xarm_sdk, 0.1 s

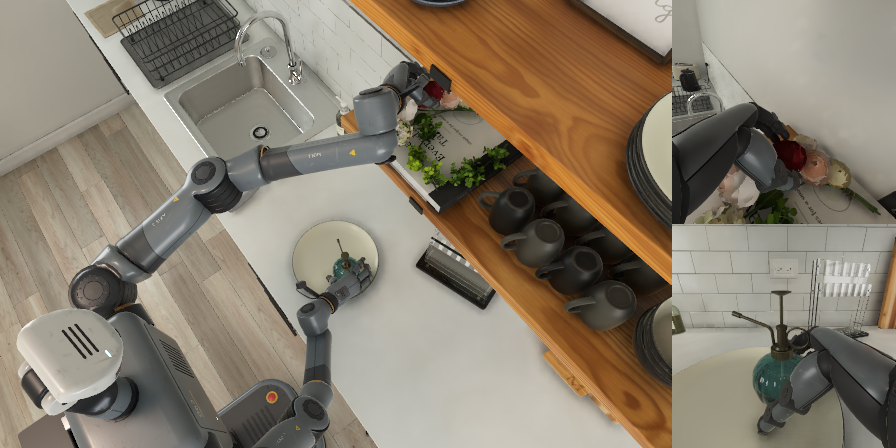R 589 149 956, 43 55 -72, 90 -32 29, 96, tips 17 -14 122, 29 107 123, 6 106 125, -18 107 121. L 859 185 1542, 71 -24 -66, -33 -94 -1, 54, tips 17 -10 123, 26 -77 124, 6 -82 124, -15 -74 121. Camera 317 -306 2348, 22 39 -89, 81 -59 -6
right.set_servo_cartesian([588.9, 148.8, 955.5, 158.2, -39.3, 84.4])
right.set_gripper_position(850)
right.move_thumb(16.9, -13.7, 121.5)
right.move_index(29.1, 106.6, 123.2)
right.move_middle(5.6, 106.4, 124.9)
right.move_ring(-18.0, 107.1, 121.2)
left.set_servo_cartesian([858.7, 185.1, 1541.7, -179.6, -48.4, -19.6])
left.set_gripper_position(475)
left.move_thumb(16.7, -9.7, 123.4)
left.move_index(26.3, -77.4, 124.4)
left.move_middle(5.6, -82.2, 124.4)
left.move_ring(-15.0, -74.0, 121.0)

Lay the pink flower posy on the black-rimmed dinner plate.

right.set_servo_cartesian([586.0, 145.7, 959.3, 158.0, -39.2, 84.6])
right.move_thumb(15.2, -12.7, 121.6)
right.move_index(29.2, 106.6, 123.5)
right.move_middle(5.6, 106.1, 124.9)
right.move_ring(-17.5, 107.1, 121.3)
left.set_servo_cartesian([858.0, 185.0, 1547.4, -179.6, -48.4, -19.6])
left.set_gripper_position(342)
left.move_thumb(17.0, -16.9, 123.4)
left.move_index(26.4, -73.7, 123.9)
left.move_middle(5.6, -79.3, 123.9)
left.move_ring(-15.2, -74.2, 121.0)
